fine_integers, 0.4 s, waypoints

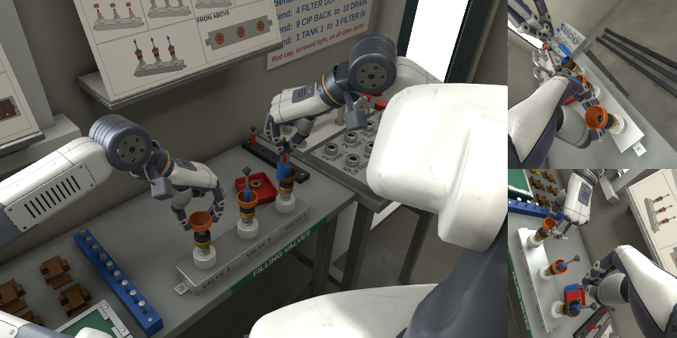R 534 48 1053, 24 6 -97, 20 97 11, 0, tips 15 41 124, 24 51 125, 6 53 125, -10 42 60, -21 40 54. L 456 210 956, -1 0 -100, -47 88 1, 35, tips 15 -21 125, 24 -71 126, 6 -71 125, -10 -42 56, -22 -42 51. Base. Camera -88 152 1484, 79 -6 -61, -8 -100 0
53357,4778,105278,3104,28844,1197,0,1519,4093,12440,2369,5106,12544,587,5305,12538,-983,4180,5983,-2111,3996,5415,45616,20982,95580,7655,-30390,-61,3476,1466,-2094,12451,2383,-7083,12555,599,-7055,12526,-990,-4188,5615,-2173,-4158,5105,0,0,0

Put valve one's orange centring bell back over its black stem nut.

53341,4798,105283,3103,28846,1201,0,1591,4502,12302,2291,4880,12463,585,5076,12425,-999,4200,5917,-2069,3992,5417,45593,21003,95248,7644,-30394,-53,1976,1579,-3299,12201,2292,-6488,12435,600,-6519,12411,-1003,-4176,5625,-2106,-4075,5177,1,1,0
